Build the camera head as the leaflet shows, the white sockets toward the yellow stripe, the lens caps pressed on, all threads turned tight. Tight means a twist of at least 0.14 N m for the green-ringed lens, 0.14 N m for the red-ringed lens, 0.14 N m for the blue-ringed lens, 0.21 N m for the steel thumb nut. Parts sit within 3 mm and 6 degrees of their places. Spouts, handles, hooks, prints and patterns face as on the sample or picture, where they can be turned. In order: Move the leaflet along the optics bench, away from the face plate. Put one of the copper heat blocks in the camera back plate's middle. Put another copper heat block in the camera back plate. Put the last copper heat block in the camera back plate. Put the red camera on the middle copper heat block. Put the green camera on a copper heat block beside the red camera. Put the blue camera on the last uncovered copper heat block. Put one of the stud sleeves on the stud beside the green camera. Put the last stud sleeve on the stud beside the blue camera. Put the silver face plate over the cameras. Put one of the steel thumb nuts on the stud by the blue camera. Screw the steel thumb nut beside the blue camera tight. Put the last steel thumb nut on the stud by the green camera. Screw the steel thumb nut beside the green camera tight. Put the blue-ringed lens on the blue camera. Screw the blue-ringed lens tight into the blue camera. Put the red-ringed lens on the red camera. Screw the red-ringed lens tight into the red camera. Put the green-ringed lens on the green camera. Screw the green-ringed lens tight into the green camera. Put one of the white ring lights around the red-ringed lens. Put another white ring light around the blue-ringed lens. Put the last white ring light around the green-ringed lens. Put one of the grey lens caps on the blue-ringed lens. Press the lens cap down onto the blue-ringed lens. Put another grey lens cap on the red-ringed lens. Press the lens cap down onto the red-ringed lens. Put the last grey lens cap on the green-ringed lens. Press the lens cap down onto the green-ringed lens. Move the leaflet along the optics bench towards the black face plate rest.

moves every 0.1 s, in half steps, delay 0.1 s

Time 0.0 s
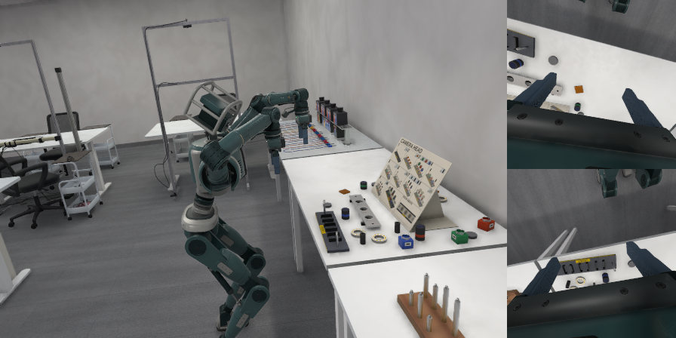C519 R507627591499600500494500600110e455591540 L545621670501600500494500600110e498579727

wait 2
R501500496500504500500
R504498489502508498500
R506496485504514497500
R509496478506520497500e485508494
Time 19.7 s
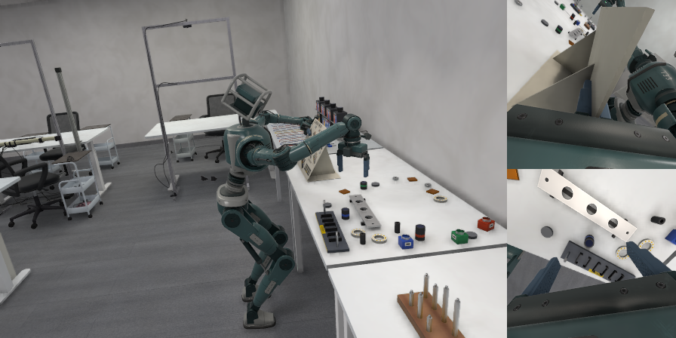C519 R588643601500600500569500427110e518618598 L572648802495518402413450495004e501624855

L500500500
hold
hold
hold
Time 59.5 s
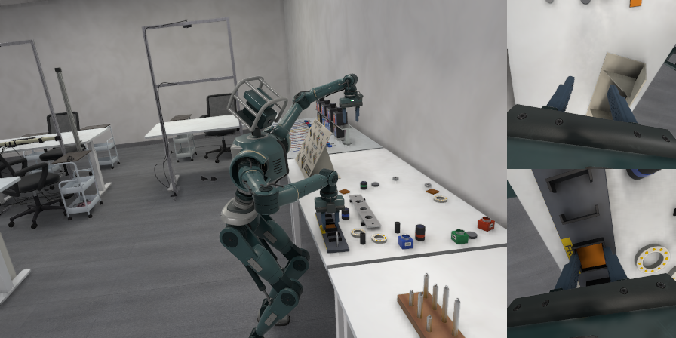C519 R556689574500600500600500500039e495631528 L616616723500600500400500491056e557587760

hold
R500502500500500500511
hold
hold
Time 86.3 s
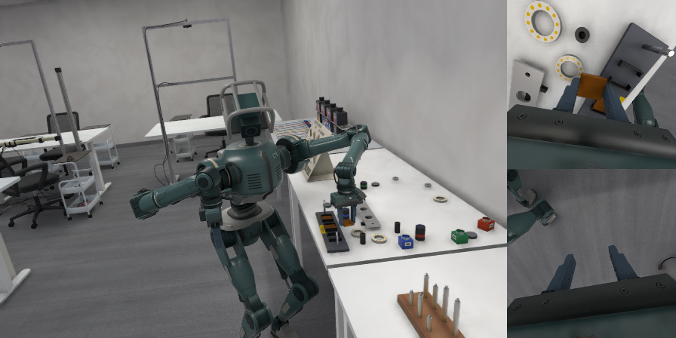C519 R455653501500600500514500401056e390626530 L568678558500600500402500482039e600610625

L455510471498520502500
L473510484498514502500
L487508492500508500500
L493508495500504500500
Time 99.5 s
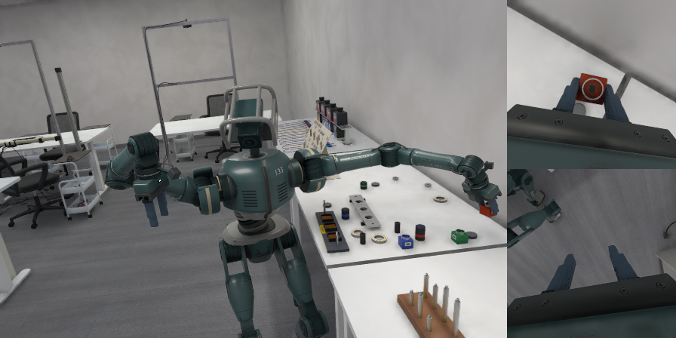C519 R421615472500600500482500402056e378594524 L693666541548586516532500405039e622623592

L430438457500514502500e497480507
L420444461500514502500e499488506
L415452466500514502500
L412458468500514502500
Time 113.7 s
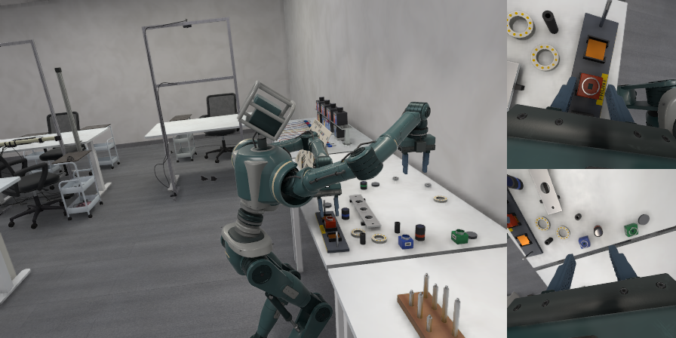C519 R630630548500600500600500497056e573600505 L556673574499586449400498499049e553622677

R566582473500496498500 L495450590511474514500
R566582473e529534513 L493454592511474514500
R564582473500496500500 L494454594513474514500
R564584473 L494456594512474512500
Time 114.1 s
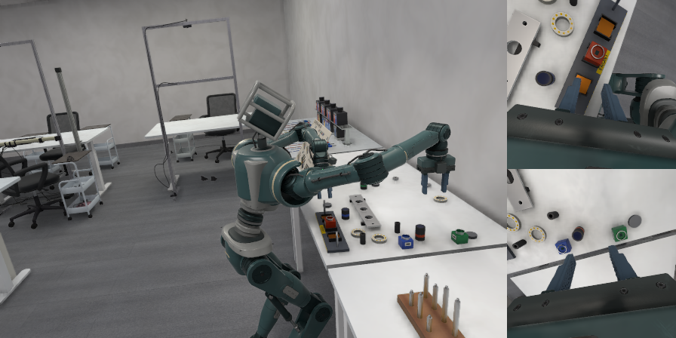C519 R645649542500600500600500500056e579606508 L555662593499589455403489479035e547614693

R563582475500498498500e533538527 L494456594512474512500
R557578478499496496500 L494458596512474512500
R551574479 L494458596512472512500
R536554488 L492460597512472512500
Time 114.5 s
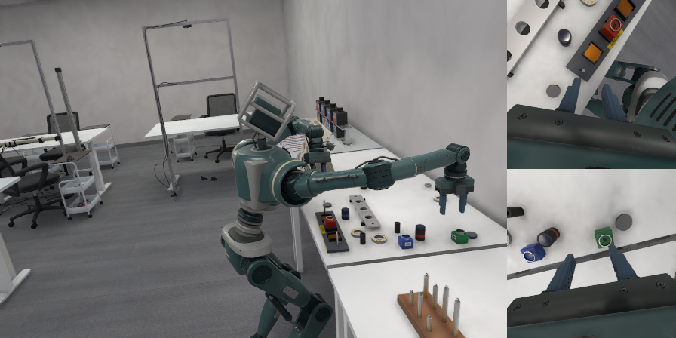C519 R660669536500600500600500503056e588615516 L554651617499593464412483457035e533607711

R521534494 L492460599512472510500
R510520498500498500500 L492462599513472508500
R504512499 L492464599514472510500
L493464601512472510500e433486538
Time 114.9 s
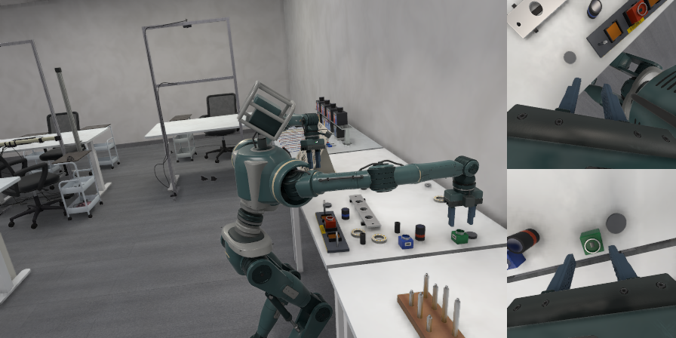C519 R664677534500600500600500504056e590618519 L552642639500596472424482437035e519605722

L493466601512472508500
L493468601513472506500
L493470601513470506500
L491472601511470506500
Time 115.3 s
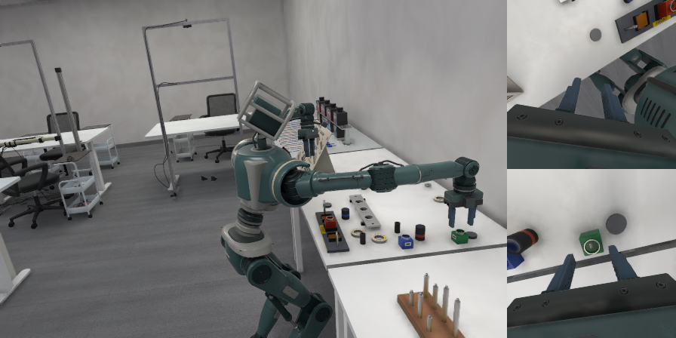C519 R664677534500600500600500504056e590618519 L550635661500598481441484421035e505604729

L491474603511470506500
L491476605513470504500
L491480605513472504500e445496511
L489484605513472504500e442488506
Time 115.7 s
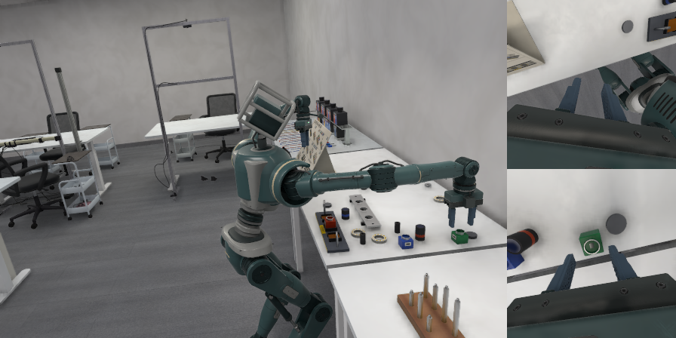C519 R664677534500600500600500504056e590618519 L548629684500599488461489408035e492605733

L489488603512470502500e444486503
L490496595512472502500e450490502
L492504583510478500500e462498502
L494508560508484501500e476506504
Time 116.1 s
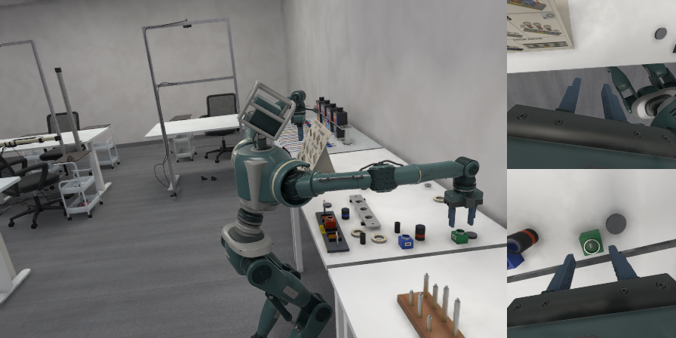C519 R664677534500600500600500504056e590618519 L546627706500600496482496402035e481603734

L496510537506488501500
L499510518
L501510506502498500500
hold
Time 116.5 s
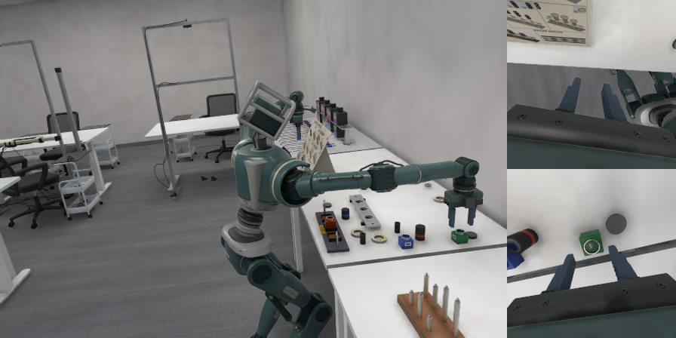C519 R664677534500600500600500504056e590618519 L545629713499600500489500401035e480604734

L500502500
hold
hold
R502520502500498498500
R503540504500496498500
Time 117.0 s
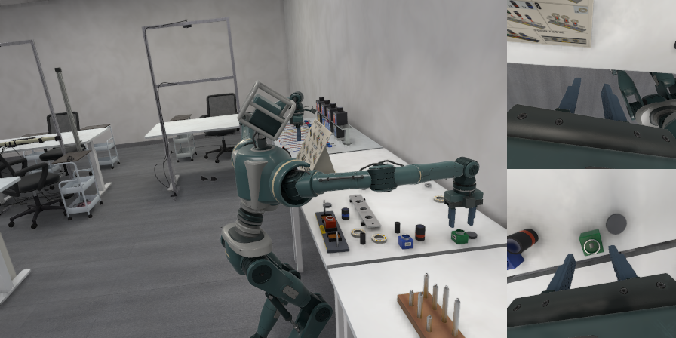C519 R664677534500600500600500504056e590618519 L545629713500600500489500401035e480605734

R502548502
R502546502
R500536500
R500524500
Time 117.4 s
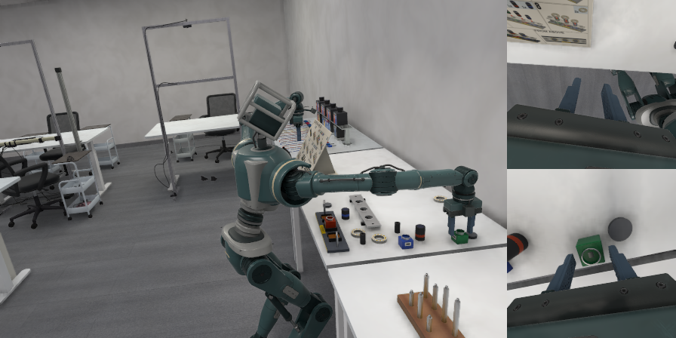C519 R665688535500600500600500506056e591622519 L545629713500600500489500401035e480605734

R500514500
R502508500
hold
hold
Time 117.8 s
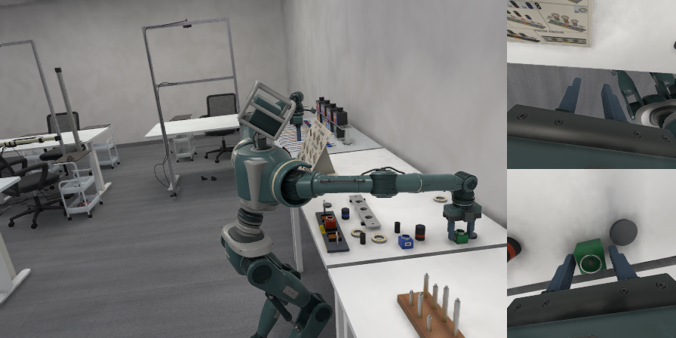C519 R665691535500600500600500506056e591623519 L545629713500600500489500401035e480605734

R500500500500500500460
R500500500500500500460
R500500500500500500460
R500500500500500500460
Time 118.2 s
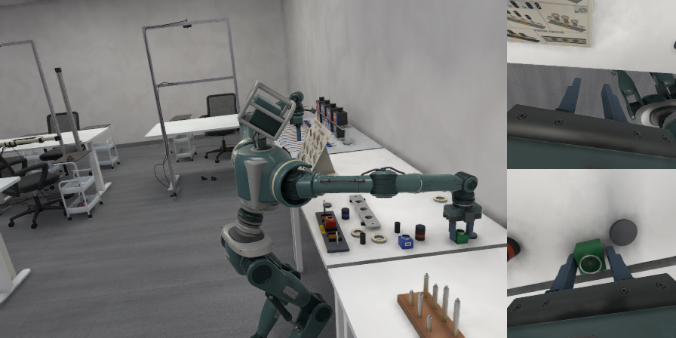C519 R665691535500600500600500506043e591623519 L545629713500600500489500401035e480605734

R500500500500500500490
R500500500500500500490
R500500500500500500490
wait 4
R498474500500498500500
R498444502500496500500
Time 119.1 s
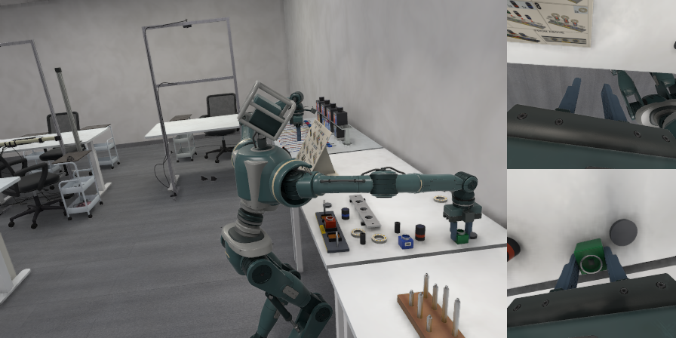C519 R664690535500600500600500506039e591623519 L545629713500600500489500401035e480605734

R497418507500494500500
R493406509500492500500
R488402514500490502500e490458504
R483404521500490502500e491456506
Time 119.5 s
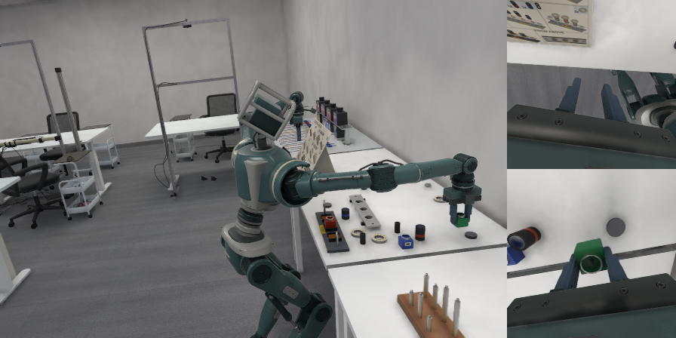C519 R664672536501600500599499511039e590617518 L545629713500600500489500401035e480605734

R479406530500490500500
R472412537500490500500
R466420548500490500500
R461428557500490500500
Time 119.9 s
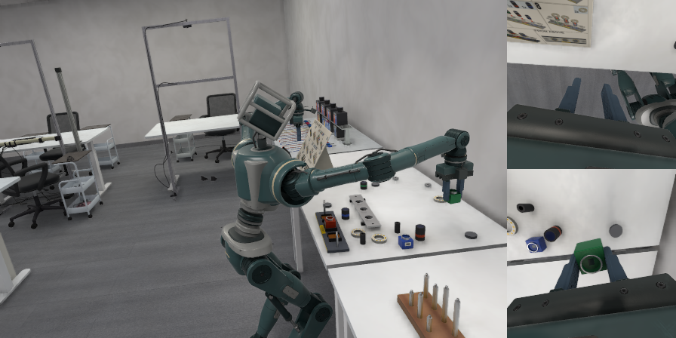C519 R658651543501600500598499519039e587608519 L545629713500600500489500401035e480605734

R454442566500490502500
R451458573500492502500
R453476569500492500500e490480502
R458492562502492500500
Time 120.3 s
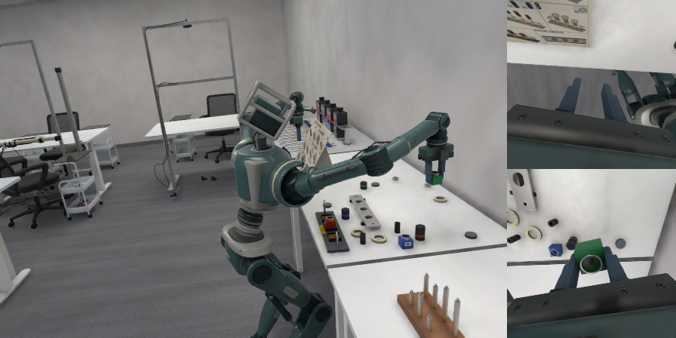C519 R647640560501600499596499527039e585601519 L545630713500600500489500401035e480605734

R469504544502494502500
R482510525
R492512512
R497510505
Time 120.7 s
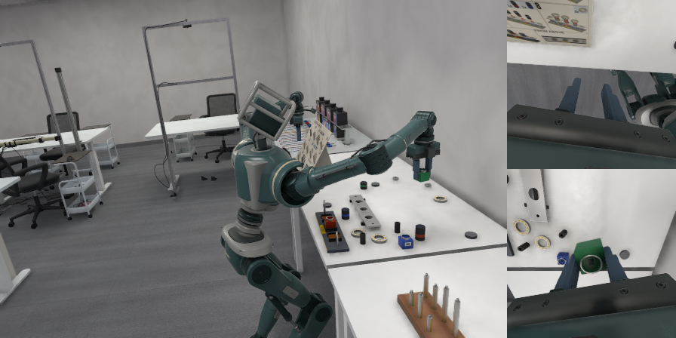C519 R642641567500600500596500529039e585601519 L545629713500600500489500401035e480605734

hold
hold
hold
B500500497
B500498489
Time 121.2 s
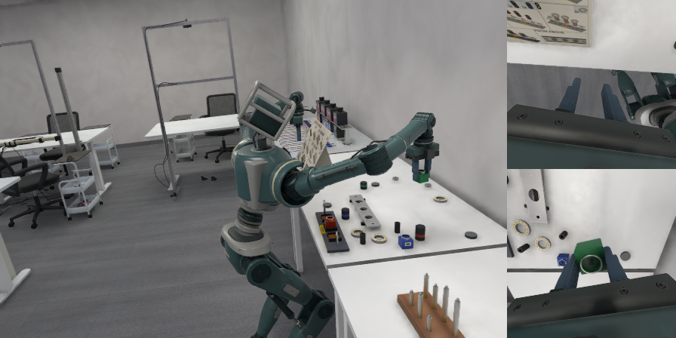C519 R642642567500600500596500529039e585602519 L545629713500600500489500401035e480605734

B500496477
B500495465
B499494454
B499492444
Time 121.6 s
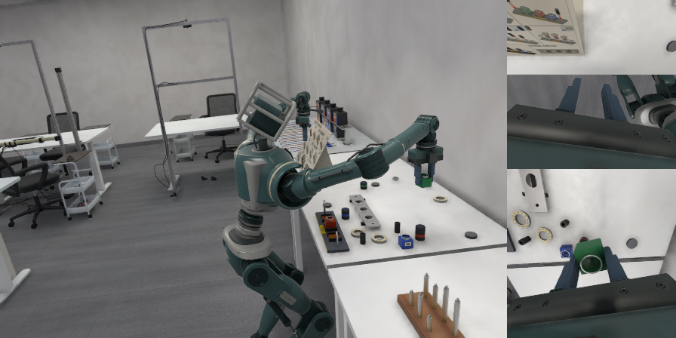C519 R638642549500600500598500519039e576602507 L557630705500600500479500402035e494605733

R500500500 B499491437
B499490431
B499489427
B499489425
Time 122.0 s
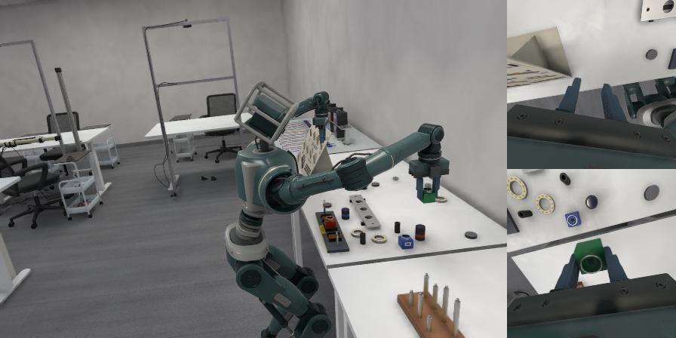C519 R627642520500600500600500501039e561602492 L575630687500600500461500408035e514605727

B499489425
B499490427
B499491431
R500498500498498500500 B499491437
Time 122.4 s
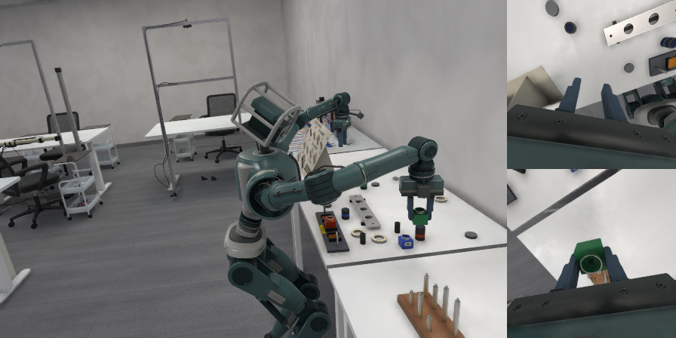C519 R605642486500600501598500478039e535602474 L593629661500600500441500419035e544605713

B499492444
B500493454
B500495465
R500500502 B500497476
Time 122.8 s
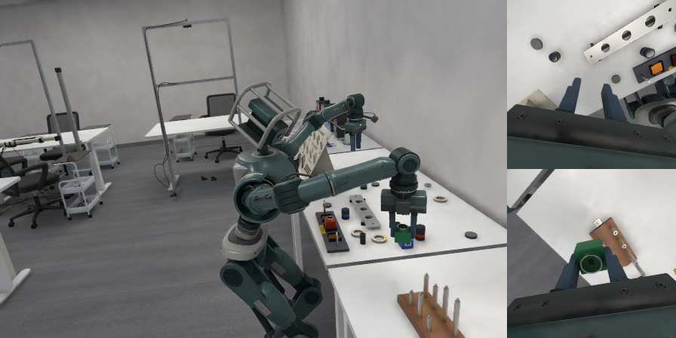C519 R585642465500600500593500464039e513602465 L602629640500600501429500430035e563605699

B500498488
hold
hold
hold
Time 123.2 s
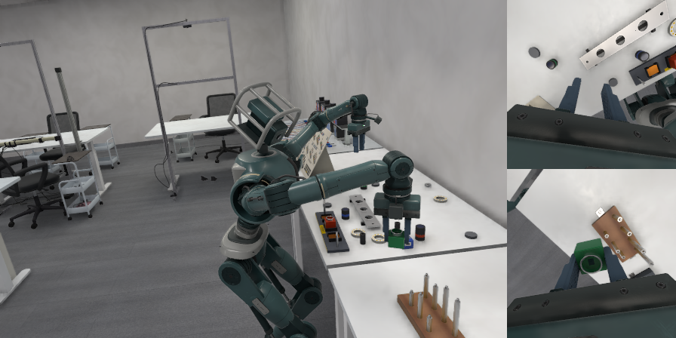C519 R581642462500600500592500461039e507602463 L603629636500600500427500432035e567605694

hold
hold
R494490527500498500500
R489482557500496500500
R485482582500494500500
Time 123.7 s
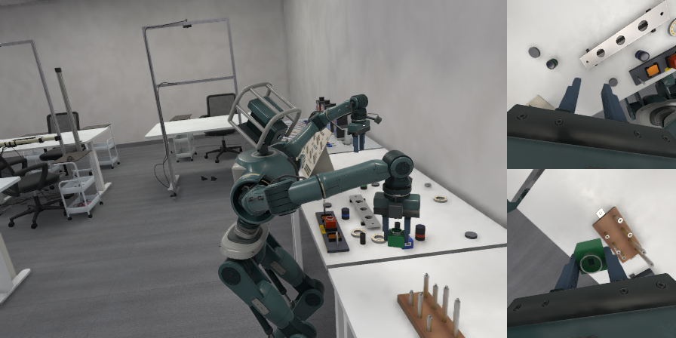C519 R581641464500600500592500461039e506601463 L603629636500600500427500432035e567605694

R484490596502492500500
R483494602502492500500
R481496605500492502500e504478512
R481498605500492502500e509474517
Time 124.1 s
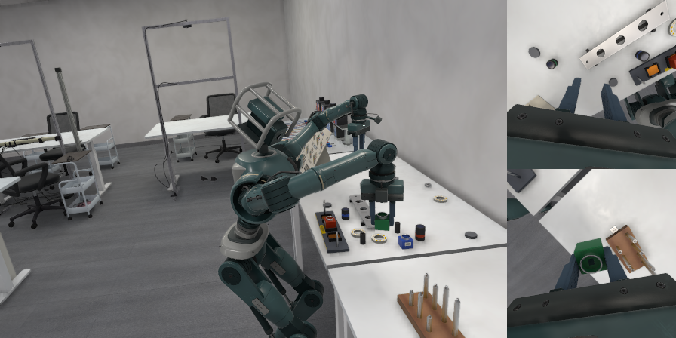C519 R577639487500600500594499467039e506597464 L603629636500600500427500432035e567605694

R481500605502492500500
R481504605502492500500
R481506605502492500500
R483508606502492500500e531472529
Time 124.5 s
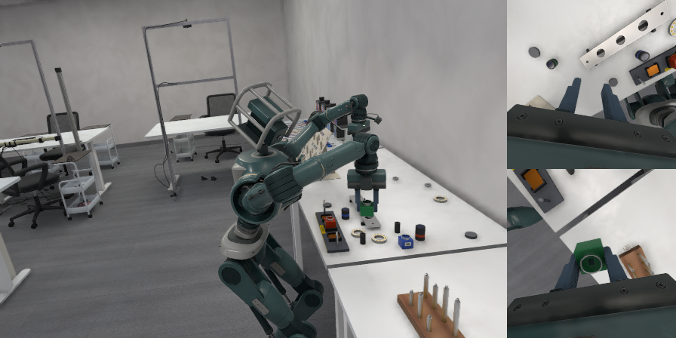C519 R572639510500600500596500473039e510593469 L603629636500600500427500432035e567605694

R483510604500492500500e534470535
R481512605500492500500e537472540
R481514605502492500500e540474544
R483516602502492500500e543476550
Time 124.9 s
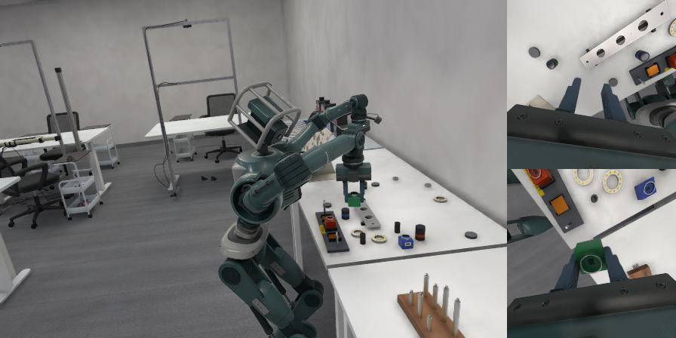C519 R568642530500600500598500478039e516588475 L603630636500600500427500432035e567605694

R483520602502492500500e546478555
R483524602502494500500e549480561
R482526600500494500500e548482567
R484532598500492500500e548486571
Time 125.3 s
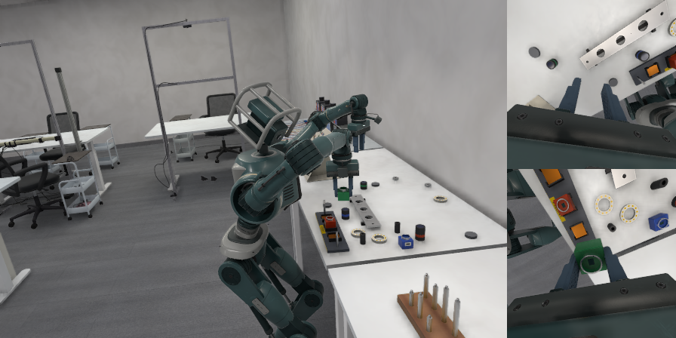C519 R564646553500600500599500483039e526582487 L603629636500600500427500432035e567605694

R484536598502492500500e547492575
R485544594502492500500e545498578
R487552589502492500500e542504580
R488560583502492500500
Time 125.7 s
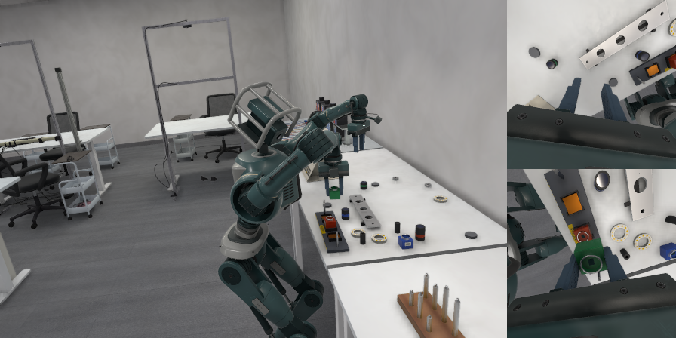C519 R560655574500600500599500489039e537580504 L603629636500600500427500432035e567605694

R488570575502492500500
R493576556502492500500
R496574537500494500500
R499556520500496498500
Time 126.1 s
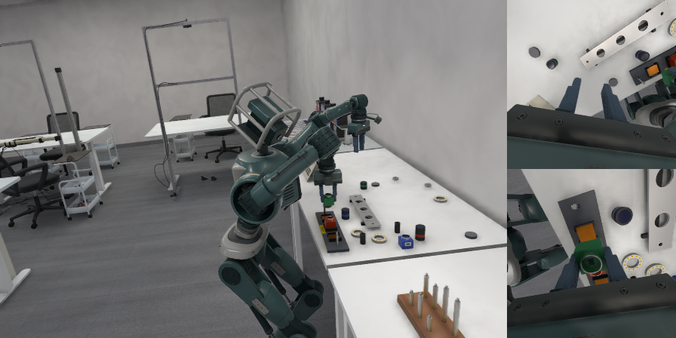C519 R557670591500600501600501496039e546585521 L603629636500600500427500432035e567605694

R501538508
R500522502502498500500
R500512500
R500504500
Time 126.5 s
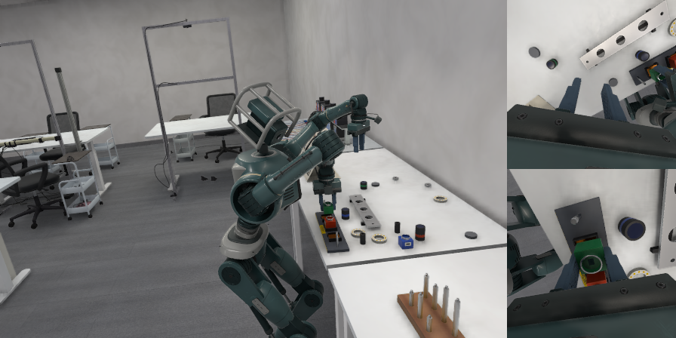C519 R556679594500600501600500498039e549589526 L603629636500600500427500432035e567605694

hold
hold
R495510497498498500500
R489518494
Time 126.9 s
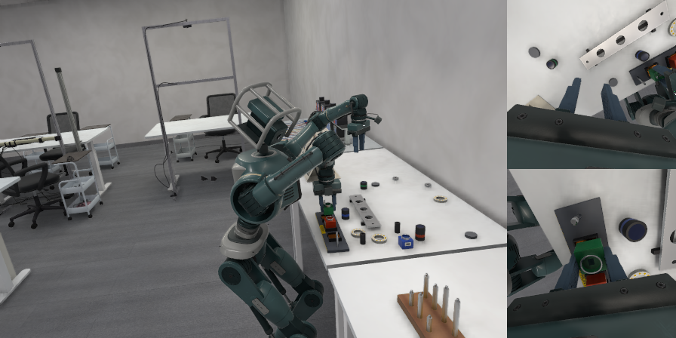C519 R556681593500600501600500499039e550589526 L603629636500600500427500432035e567605694

R491518495
R497514496
R498510498
R500508500
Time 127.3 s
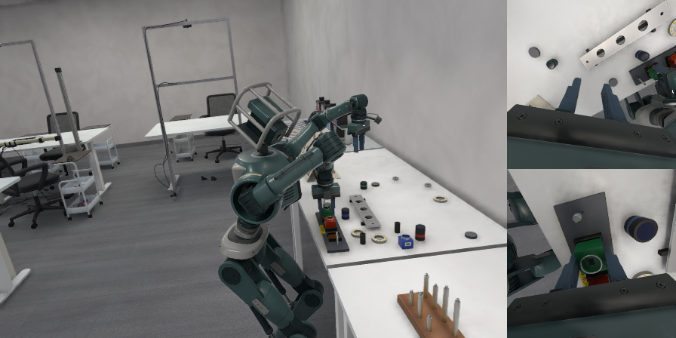C519 R555684593500600501600500499039e550590527 L603629636500600500427500432035e567605694

R500504500
hold
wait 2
R500502500
R500504500
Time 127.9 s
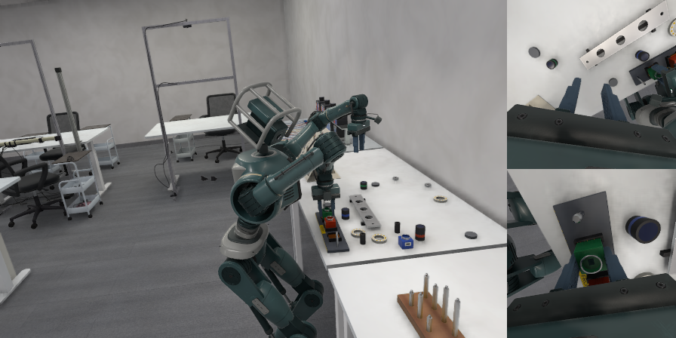C519 R555685593500600501600500499039e550590527 L603629636500600500427500432035e567605694

R500506500
hold
R500504500
hold
hold
R500500500
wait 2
